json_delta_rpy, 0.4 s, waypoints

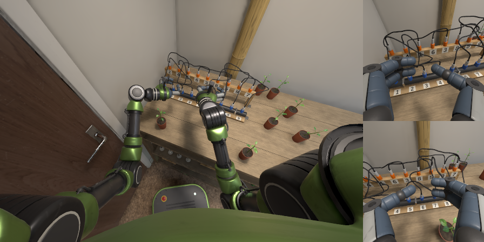R 563 -235 1102, 75 -58 -32, -60 -80 5, 27, tips 0 -23 130, 12 22 130, -12 22 130. L 670 -52 1060, 74 -62 -24, -67 -73 -17, 27, tips 0 23 129, 12 -22 131, -12 -22 131. Base. Camera 101 -9 1610, 50 -7 -86, -13 -99 0

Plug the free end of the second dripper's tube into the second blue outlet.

{"right": {"position": {"x": -68.2, "y": -52.1, "z": -5.3}, "rotation": {"roll": 1.3, "pitch": -1.6, "yaw": -17.9}, "thumb": {"thumb_x": 0.0, "thumb_y": -0.7, "thumb_z": -0.1}, "index": {"index_x": 0.0, "index_y": -0.4, "index_z": 0.0}, "middle": {"middle_x": 0.0, "middle_y": 0.5, "middle_z": 0.1}}, "left": {"position": {"x": -77.4, "y": -67.7, "z": 5.4}, "rotation": {"roll": -3.6, "pitch": 4.6, "yaw": -1.2}, "thumb": {"thumb_x": 0.0, "thumb_y": -0.1, "thumb_z": 0.1}, "index": {"index_x": 0.0, "index_y": -0.1, "index_z": -0.1}, "middle": {"middle_x": 0.0, "middle_y": -0.5, "middle_z": -0.1}}}
